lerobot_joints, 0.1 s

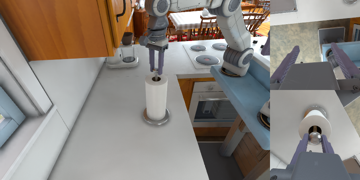R joints -25 30 61 0 89 157, 724 21 282, 0 0 -100, -74 67 0, 31. L joints 29 -2 69 0 114 -29, 521 317 467, 0 0 -100, 0 -100 0, 80. Torso joints 780. Camera 759 557 599, 10 -78 -61, -99 -5 -8
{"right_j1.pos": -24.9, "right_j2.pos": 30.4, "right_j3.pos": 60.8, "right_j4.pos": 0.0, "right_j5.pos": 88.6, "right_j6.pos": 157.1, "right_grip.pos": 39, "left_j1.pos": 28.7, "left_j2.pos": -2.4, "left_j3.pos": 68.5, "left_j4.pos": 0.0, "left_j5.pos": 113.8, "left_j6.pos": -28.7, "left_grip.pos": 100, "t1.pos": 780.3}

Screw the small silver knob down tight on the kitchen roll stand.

{"right_j1.pos": -24.8, "right_j2.pos": 30.2, "right_j3.pos": 61.2, "right_j4.pos": 0.0, "right_j5.pos": 88.4, "right_j6.pos": 156.0, "right_grip.pos": 54, "left_j1.pos": 28.7, "left_j2.pos": -2.4, "left_j3.pos": 68.5, "left_j4.pos": 0.0, "left_j5.pos": 113.9, "left_j6.pos": -28.7, "left_grip.pos": 100, "t1.pos": 780.2}
